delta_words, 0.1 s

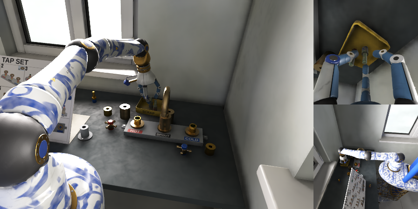R -3 505 887, 20 98 7, 14 -10 98, 41, tips 0 -28 147, 24 14 147, -25 14 147. Base. Camera 564, 3 52 85, 100 -6 0

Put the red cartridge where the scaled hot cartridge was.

R left 1 up 24 near 9 ccw 4 close 5t500502499i497498499m502499499 B500500500
